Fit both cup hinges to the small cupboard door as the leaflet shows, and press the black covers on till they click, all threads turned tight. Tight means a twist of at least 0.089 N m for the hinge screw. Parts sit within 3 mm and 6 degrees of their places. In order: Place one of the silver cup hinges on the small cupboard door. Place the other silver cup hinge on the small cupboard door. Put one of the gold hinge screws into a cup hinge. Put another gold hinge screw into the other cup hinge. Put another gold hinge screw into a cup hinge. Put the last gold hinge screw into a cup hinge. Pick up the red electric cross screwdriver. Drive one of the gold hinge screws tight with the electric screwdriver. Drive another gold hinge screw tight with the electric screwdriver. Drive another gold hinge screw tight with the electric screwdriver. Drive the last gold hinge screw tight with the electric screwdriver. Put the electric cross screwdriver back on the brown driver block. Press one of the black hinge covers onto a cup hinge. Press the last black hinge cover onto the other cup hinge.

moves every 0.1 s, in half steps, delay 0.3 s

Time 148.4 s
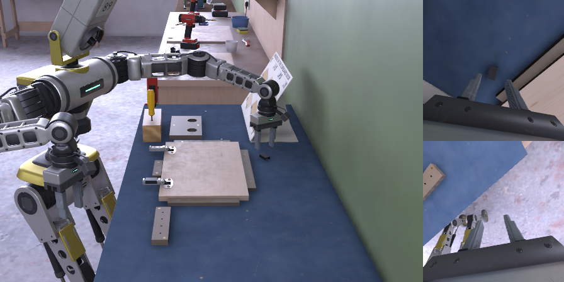C524 R420666512500600499458499409045e348622511 L554692668499600500414499449052e492623702

hold
hold
hold
L500514500500500500490
L498528498500500500484
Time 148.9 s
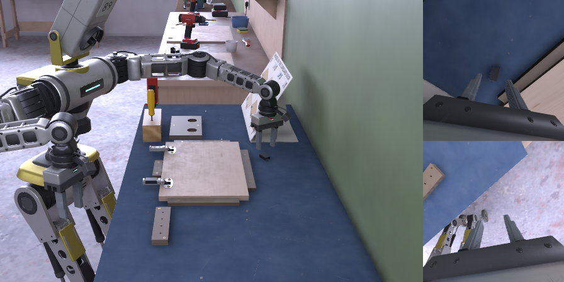C524 R419666512500600499458499409045e348622511 L555692668500600500414500449052e492623701

L498534498
L498532498
L500528498
L500524498500498500500
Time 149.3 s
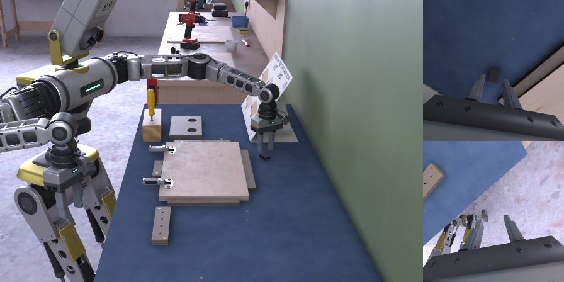C524 R419666512500600499458499409045e348622511 L554695668500600500414500449036e492625701

L500514500
L500504500500500500497
L500500500500500500497
L500500500500500500467
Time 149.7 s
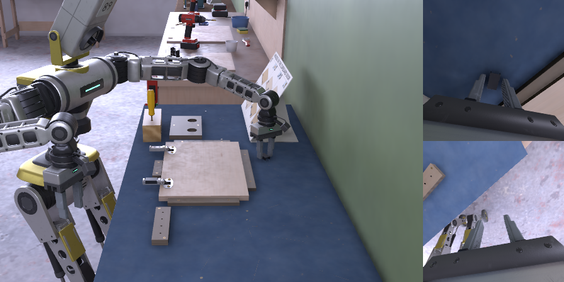C524 R419666512500600499458499409045e348622511 L554701668500600500414500449036e492628700

L500500500
hold
hold
hold
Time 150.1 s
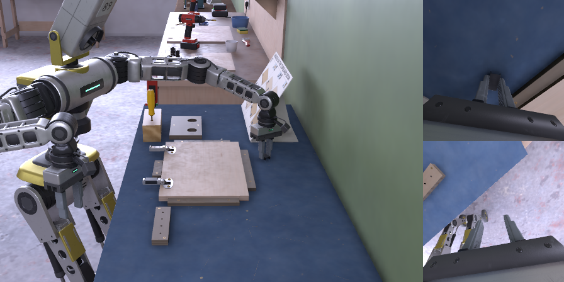C524 R419666512500600499458499409045e348622511 L554701668500600500414500449020e492628700

hold
L500482500
L498462498
L489452489500496500500
L476456478500492500500e498468518
L461462465500486500500
L448468452500480500500
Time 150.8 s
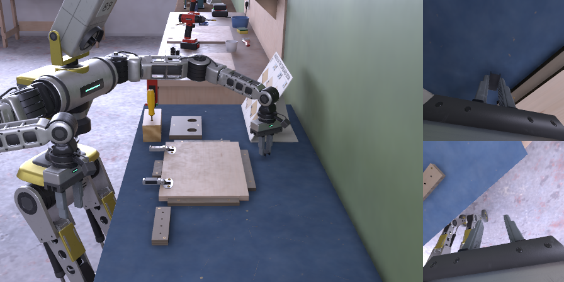C524 R419666512500600499458499409045e348622511 L554696667500600500414500448020e492626701

L439472441500476502500
L432472434500474502500
L430472432500472500500e500476496
L430470434500472500500
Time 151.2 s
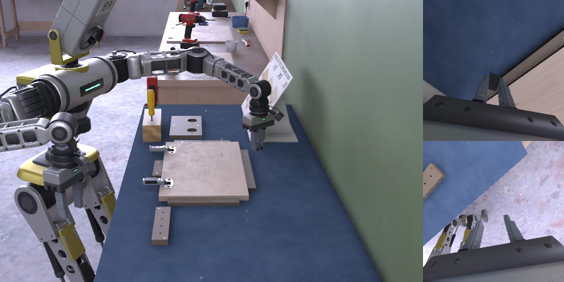C524 R419666512500600499458499409045e348621511 L545688659501600500421501438020e491620705

L430470434500472502500
L430470434500472502500
L430470432498472500500
L428470432498474500500e505478467
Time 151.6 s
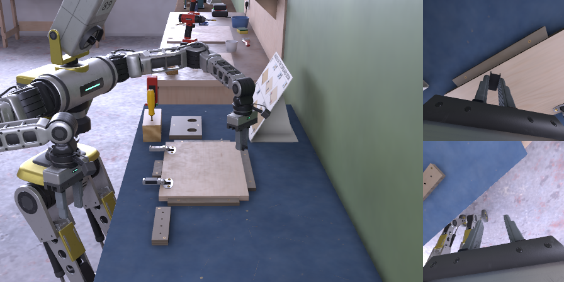C524 R419666512500600499458499409045e348621511 L529682644500600501436501424020e491616705

L430474434500476500500e505474461
L434478438500480500500
L445488451500488502500
L461496465
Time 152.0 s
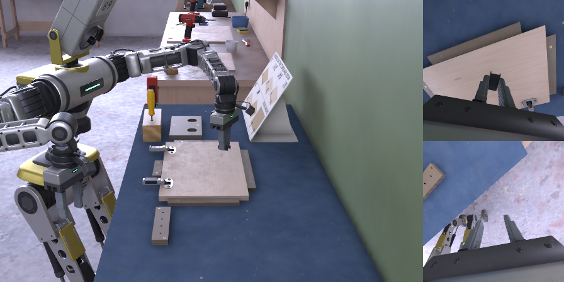C524 R419666512500600499458499409045e348621511 L514675629500600500452500412020e492612699

L480500482
hold
hold
hold
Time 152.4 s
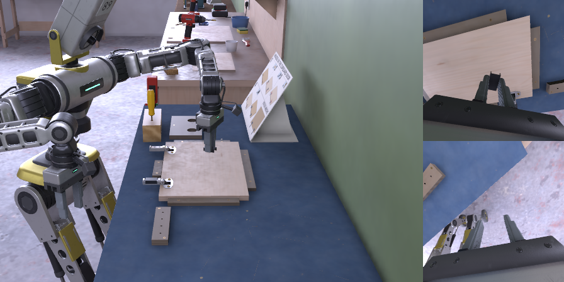C524 R419666512500600499458499409045e348621511 L503673620500600501459500409020e493609690

hold
B500500501
B498500509
B494500522
B490500538
R500498502 L500500502 B486499551
